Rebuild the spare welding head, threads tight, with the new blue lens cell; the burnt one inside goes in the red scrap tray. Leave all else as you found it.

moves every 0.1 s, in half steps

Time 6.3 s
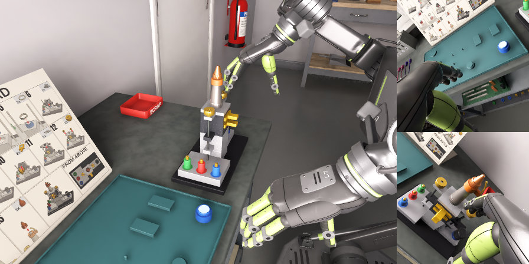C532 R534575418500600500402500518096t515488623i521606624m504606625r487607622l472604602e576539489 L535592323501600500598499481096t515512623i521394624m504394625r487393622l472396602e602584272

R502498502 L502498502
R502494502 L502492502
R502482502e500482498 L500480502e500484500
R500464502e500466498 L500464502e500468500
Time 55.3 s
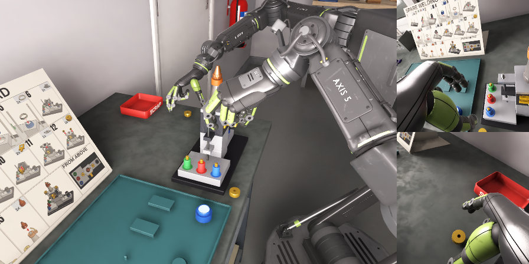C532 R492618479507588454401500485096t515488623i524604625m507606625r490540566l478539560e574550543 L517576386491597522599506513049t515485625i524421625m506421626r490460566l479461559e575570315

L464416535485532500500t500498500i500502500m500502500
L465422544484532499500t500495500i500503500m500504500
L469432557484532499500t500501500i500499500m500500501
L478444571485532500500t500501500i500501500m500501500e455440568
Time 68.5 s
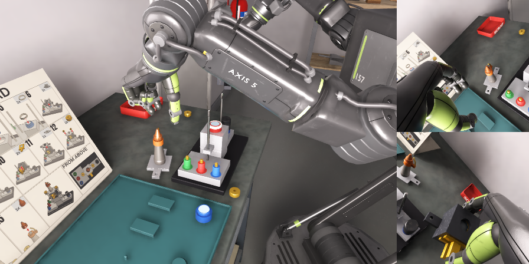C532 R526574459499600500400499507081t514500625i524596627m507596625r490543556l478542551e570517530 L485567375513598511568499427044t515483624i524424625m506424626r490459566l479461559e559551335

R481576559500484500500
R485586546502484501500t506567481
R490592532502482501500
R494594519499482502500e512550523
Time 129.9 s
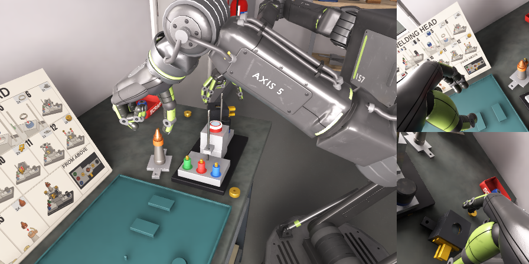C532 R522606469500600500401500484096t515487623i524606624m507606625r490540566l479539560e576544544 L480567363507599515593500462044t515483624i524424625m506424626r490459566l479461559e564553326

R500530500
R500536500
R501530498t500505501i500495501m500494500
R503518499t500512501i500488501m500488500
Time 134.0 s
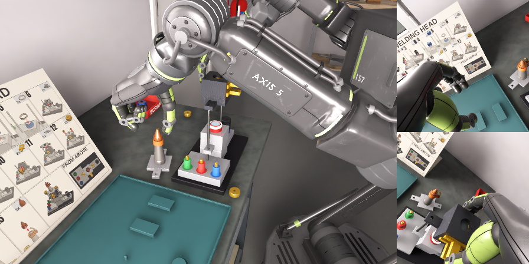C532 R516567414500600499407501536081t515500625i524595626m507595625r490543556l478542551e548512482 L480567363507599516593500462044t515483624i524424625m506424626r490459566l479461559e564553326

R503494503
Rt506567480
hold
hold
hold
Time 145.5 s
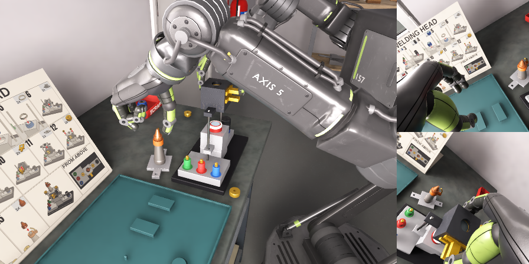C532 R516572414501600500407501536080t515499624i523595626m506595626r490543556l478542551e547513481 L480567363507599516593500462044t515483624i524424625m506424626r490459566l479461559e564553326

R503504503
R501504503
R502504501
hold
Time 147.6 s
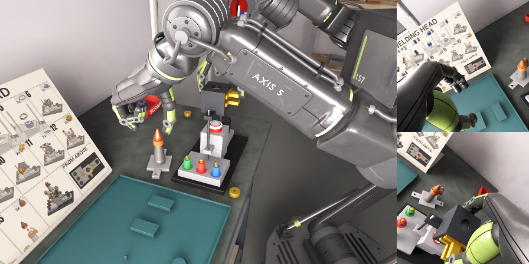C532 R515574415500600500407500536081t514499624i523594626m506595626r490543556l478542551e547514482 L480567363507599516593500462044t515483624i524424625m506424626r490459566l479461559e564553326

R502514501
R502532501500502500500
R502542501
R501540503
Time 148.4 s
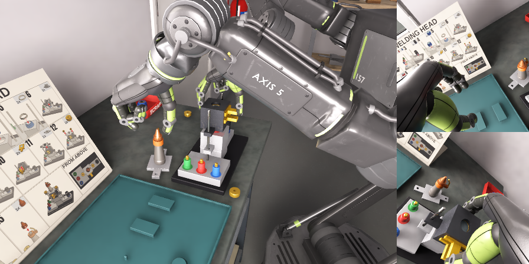C532 R515585414501600500407501537081t514499624i523594626m506595626r490543556l478542551e544519480 L480567363507599516593500462044t515483624i524424625m506424626r490459566l479461559e564553326

R501500503
hold
hold
Rt506567480
hold
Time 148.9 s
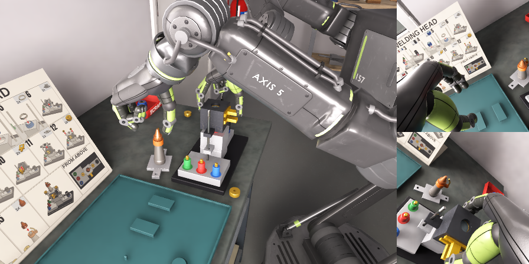C532 R515586414501600500407501537081t514499624i523594626m506595626r490543556l478542551e544520480 L480567363507599516593500462044t515483624i524424625m506424626r490459566l479461559e564553326

hold
Rt506567481
hold
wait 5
R502498501
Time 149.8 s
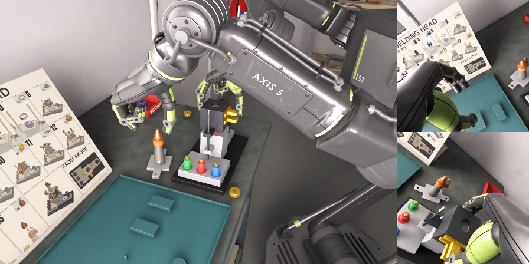C532 R515586414501600500407501537081t515499624i523594626m506595626r490543556l478542551e544520480 L480567363507599516593500462044t515483624i524424625m506424626r490459566l479461559e564553326

R502502501
R501506503
R503506503t503553491i498472499m500474496
R504504501t501519501i499491501m500491500
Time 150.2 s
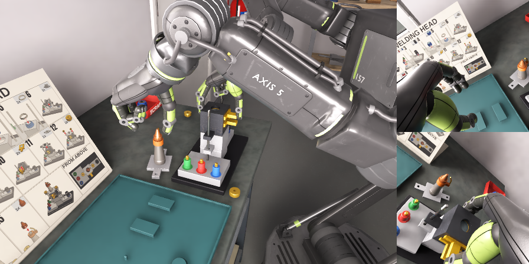C532 R515588415501600500407501537081t515499624i523595626m506595626r490543556l478542551e543521480 L480567363507599516593500462044t515483624i524424625m506424626r490459566l479461559e564553326

R502502501t500499500i500501500m500501500
Rt500497500i500503500m500503500
Rt500496500i500505500m500505500
Rt500492499i500510499m500512500r500498503l501498503
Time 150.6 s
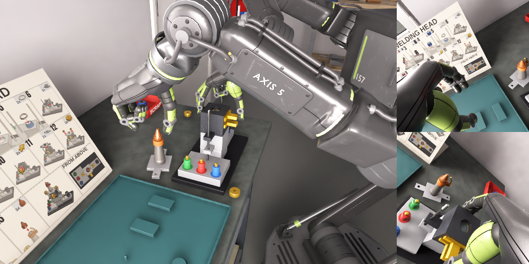C532 R515588414500600500407500537090t515494624i523599626m506599626r490543556l478542551e543521480 L480567363507599516593500462044t515483624i524424625m506424626r490459566l479461559e564553326

Rt500492499i501508499m500509500r500499503l500499503
Rt500495499r500498507l500499504
Rr500500504l500499502
Rr500499503l501498504
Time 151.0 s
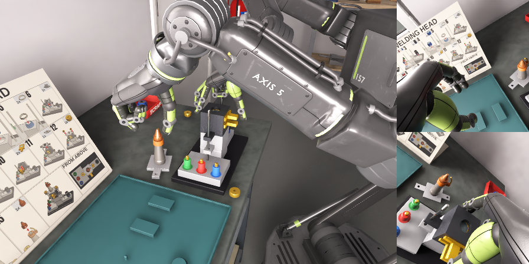C532 R515588414500600500407500537096t515487623i524604625m506607626r490541562l478540555e543521480 L480567363507599516593500462044t515483624i524424625m506424626r490459566l479461559e564553326

Rr500500502
Rr500500502l501499503
Rr500500502
R503500503r500500502l500500502
R503500505
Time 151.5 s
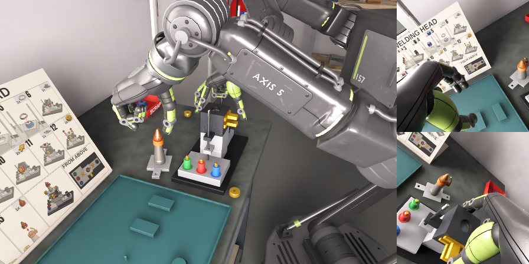C532 R515589414501600500407500537096t515487623i524604625m506607626r490541565l479539559e543521480 L480567363507599516593500462044t515483624i524424625m506424626r490459566l479461559e564553326

Rr500499501
hold
hold
R502472501
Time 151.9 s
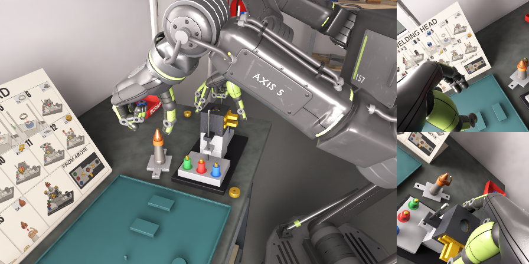C532 R516588415501600500407501537096t515487623i524604625m506607626r490540566l478539560e543521480 L480567363507599516593500462044t515483624i524424625m506424626r490459566l479461559e564553326

R502448501
R501440503
R503450503
R501470503
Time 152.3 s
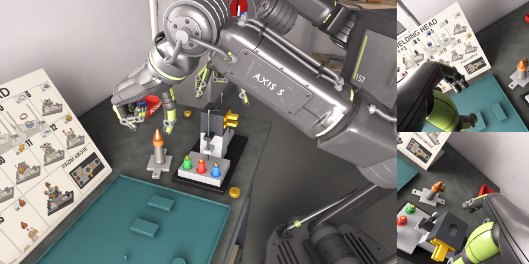C532 R516577415500600500407500537096t515487623i524604625m506607626r490540566l478539560e545516481 L480567363507599516593500462044t515483624i524424625m506424626r490459566l479461559e564553326

R501488503
hold
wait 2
Ri499502499m499493500
Ri496502499m498469495
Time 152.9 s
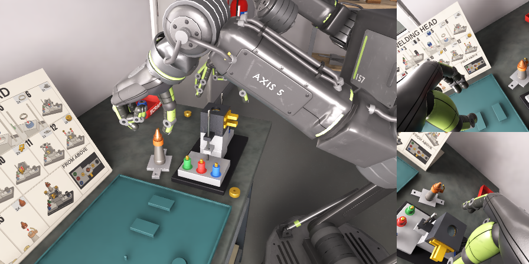C532 R516577415500600500407500537096t515487623i524604625m506605626r490540566l478539560e546516482 L480567363507599516593500462044t515483624i524424625m506424626r490459566l479461559e564553326

Ri493502499m499446475
Ri493502499m500447458
Rm501468456
Rm501490472
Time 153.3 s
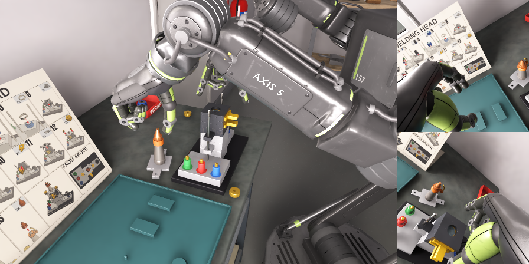C532 R516577415500600500407500537073t515488623i516605624m505545587r490540566l478539560e546516482 L480567363507599516593500462044t515483624i524424625m506424626r490459566l479461559e564553326

Rm501498489
Rm500500496
R500498506t500506501i500495501 L502498507498498499500
R490498532496496501500t500512501i500489501 L499498531498496499500
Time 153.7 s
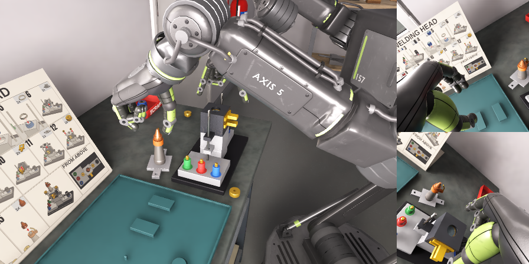C532 R516577415501600500407500537070t515489623i515604624m506544575r490540566l478539560e546516482 L480567363507599515593499463044t515483624i524424625m506424626r490459566l479461559e564553326

R480498563491490501500t500513501i500487501 L496496560496494501500
R472498588487486502500t500513500i500487500 L494496584493490502500
R470498600485484501500t500513500i500487500e528524624 L494496599491488501500
R470498602485484501500t500513500i500487500e540530626 L493500601491488501500
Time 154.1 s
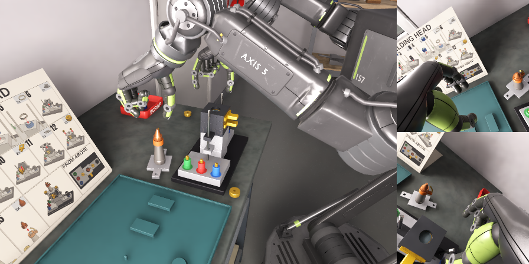C532 R510577431500600492404502528045t515505624i515587625m506544574r490540566l478539560e549520504 L479567379506599511595498469044t515483624i524424625m506424626r490459566l479461559e560551333

R469498599484484503500t500513500i500487500e548538620 L494504599493488502500
R469502599484484503500t500501500i500499500 L493518594493488502500
R467504597485484501500t501516498i501485498m500500498r500500499l501500499 L494528591493488502500
R468516595485484501500t500502500i500496500m500499500r500501500l501500500 L495548580493486502500
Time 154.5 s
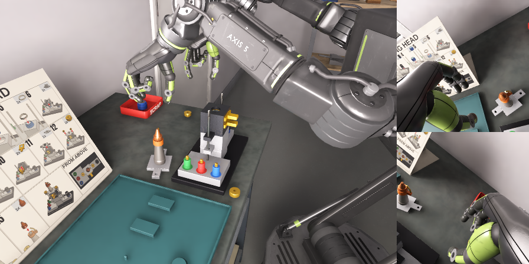C532 R502577452500598480401503515030t515515624i516577625m506544574r490540566l478539559e561529528 L477571400503600506598498478044t515483624i524424625m506424626r490459566l479461559e555551347

R468528593484484503500t500503500r500500501 L496564566493486502500
R473544586484484503500t500510498i500490498m501500500r500501500 L498578547493488502500
R476558574484484503500t502530491i503471490m500500497r500500497l500500498 L500582532493488502500
R481574559485484501500t500505499i500496499m500501500r500500499l500501500 L503578518495490503500
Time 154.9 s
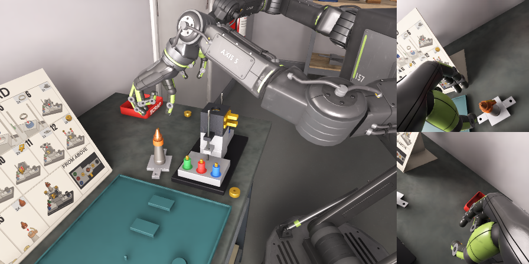C532 R496587471502595468400503502006t516531622i516560622m507543573r490541565l479539559e573541542 L476587411502600501599498488044t515483624i524424625m506424626r490459566l479461559e554557355

R485584548485484501500t499490503i499513503r500500501 L502562507495492503500e501526509
R489592534484484503500t499481505m500500502r500500502l500500501 L502534501
R495594523484486503500e505528504 L503510499
R498586514487488502500
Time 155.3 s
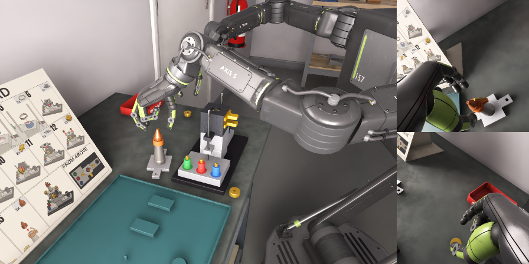C532 R493607479505591458400501490022t515521624i515572625m506544574r490540566l479539559e577549545 L476596412501600499600499491044t515483624i524424625m506424626r490459566l479461559e554561356

R498568506489490503500t500499500
R501540503493494502500
hold
hold
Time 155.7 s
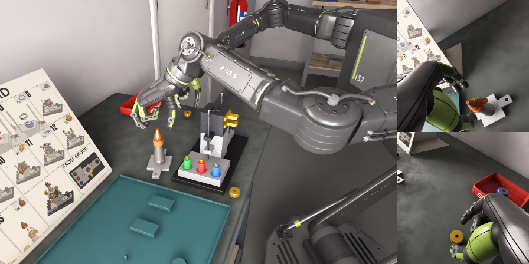C532 R493617480507588453401500485023t515520624i515573625m506543574r490540566l479539559e576552544 L476596412501600499600499491044t515483624i524424625m506424626r490459566l479461559e554561356

R503496497
hold
hold
R501496496 L503498497
R502496492 L504498495
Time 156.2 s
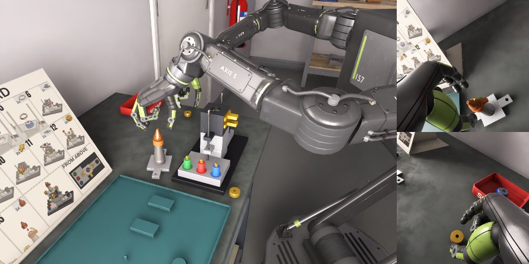C532 R493617480507588453401500485023t515520624i515573625m506543574r490540566l479539559e576552544 L476596412501600499600499491044t515483624i524424625m506424626r490459566l479461559e554561356

hold
hold
hold
L501518498
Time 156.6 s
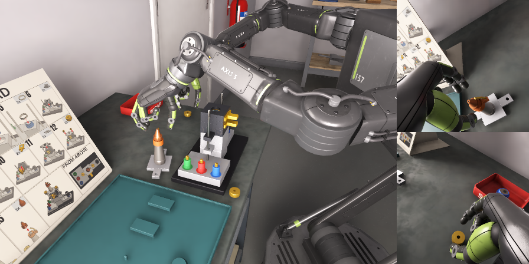C532 R493616479507588453401500485023t515520624i515573625m506543574r490540566l479539559e576552544 L476596412501600499600499491044t515483624i524424625m506424626r490459566l479461559e554561355

L501540498502500501500
L501558498
L501562496
L503554497
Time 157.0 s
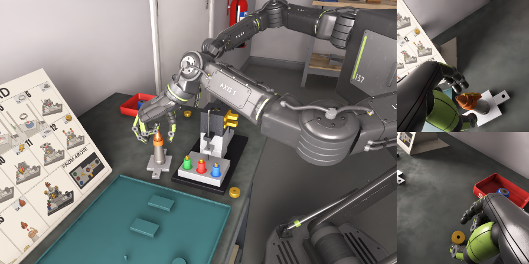C532 R493616479507588453401500485023t515520624i515573625m506543574r490540566l479539559e576552544 L476607412501600499600499491044t515483624i524424625m506424626r490459566l479461559e555568355

L503538499t500495500i500505500m500506500
L503520499
L504510499t500495500i500505500m500506500
Lt500496500i500505500m500506500
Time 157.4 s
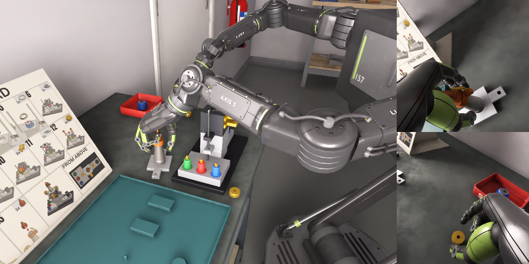C532 R493616479507588453401500485023t515520624i515573625m506543574r490540566l479539559e576552544 L476613412501600500600499491035t515479624i524429625m506429626r490459566l479461559e556571355

L503498499t500496500i500505500m500506500
Lt500496500i500505500m500506500
Lt500495500i500505500m500506500
Lt500495500i500505500m500506500
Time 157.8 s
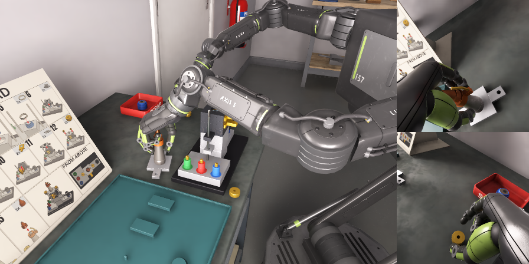C532 R493616479507588453401500485023t515520624i515573625m506543574r490540566l479539559e576552544 L476613412500600500600499491024t515474625i524435625m506436626r490459566l479461559e556571355

Lt500495500i500505500m500503499
Lt500495500i500505500m500500499
Lt500498500i500501500m500503499
Lt500493498i499503499m500506498r500500499l500500499
Lt501490497i499505498m500508498r500500497l500500497
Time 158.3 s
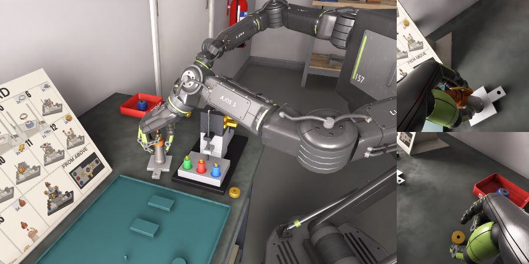C532 R493616479507588453401500485023t515520624i515573625m506543574r490540566l479539559e576552544 L476613412500600500600500491018t515471625i524438626m506438626r490459566l479461559e556571355

Ll501500497
Lt501489497i499506498m500508497r499500497
L503494499r499500497l501499497
L503484499e497486501
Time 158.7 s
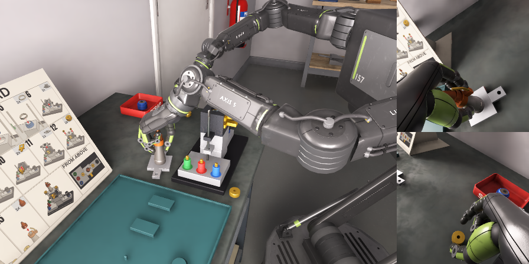C532 R493616479507588453401500485023t515520624i515573625m506543574r490540566l479539559e576552544 L476613412501600499600499491017t515471625i524439625m506439626r490459562l479461556e556571355

L503468499r500500497
L503448499500502500500t500487496r500499497l500500498
L503432499500504500500t501485496i499506498m500509497l500500498
L504414499500508500500t501484495i499507498r500499497
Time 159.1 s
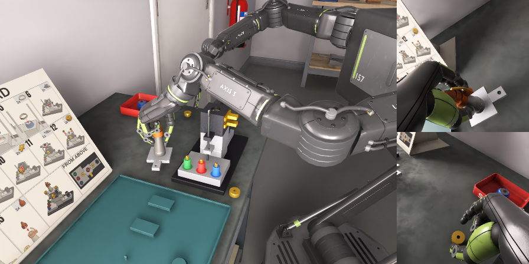C532 R493617479507588453401500485023t515520624i515573625m506543574r490540566l479539559e576552544 L476604412501600499599499490017t516471624i524439625m506439626r490459559l479460553e555566355

L511404499500510500500l500499498
L517398499500512500500m499509496r500499498
L523398501500512500500e497450495
L530402503500512500500e501450490
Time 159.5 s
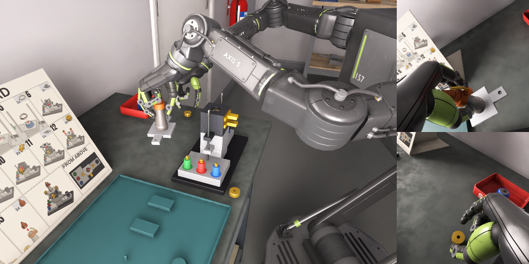C532 R493616479507588453401500485023t515520624i515573625m506543574r490540566l479539559e576552544 L479584412501600499598499482016t516470624i524439625m506439626r490458556l478459551e554556353

Re497500501 L541406504500512500500t501485496i498507498r500499499l500499500e501454490
L554414507500512500500e505462485
L565424508500510500500
L577438510501510498500
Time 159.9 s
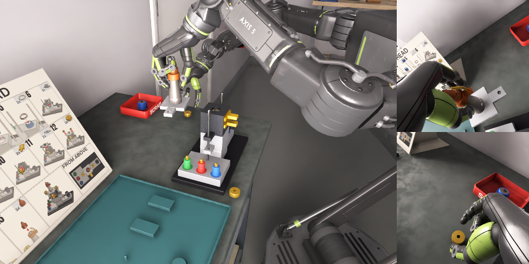C532 R493617479507588453401500485023t515520624i515573625m506543574r490540566l479539559e576553544 L489567414500600499596499474016t516470625i524439625m506439626r490457556l478458551e555548349

L586448513501512498500
L592468514501512498500
L590484514500510500500
L567510509500508500500
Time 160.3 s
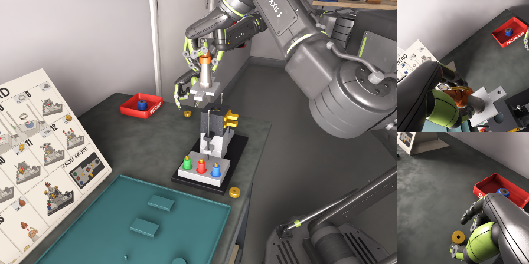C532 R493616479507588453401500485023t515520624i515573625m506543574r490540566l479539559e576553544 L508560417500600499594499466016t516470625i524439625m506439626r490457556l478458551e556547345

L541528504501506498500
L518524502
hold
hold
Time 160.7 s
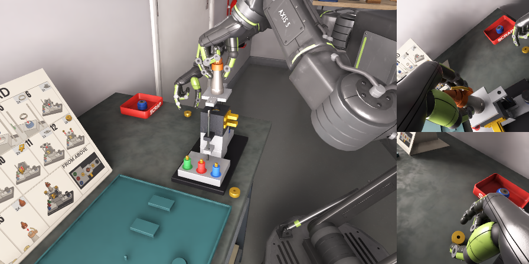C532 R493617479507588453401500485023t515520624i515573625m506543574r490540566l479539559e576553544 L513564417501600499593499463016t516470625i524439625m506439626r490457556l478458551e557550343

hold
hold
L501506496501504504500
L501516496502508507500
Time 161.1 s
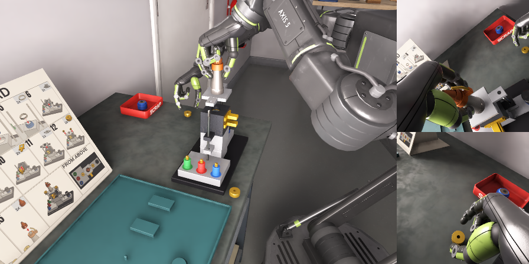C532 R493616479507588453401500485023t515520624i515573625m506543574r490540566l479539559e576553544 L513565418500600499593500462016t516470625i524439625m506439626r490457556l478458551e557551342

L503518497
L503510497501502503500
L503506499
L503504499
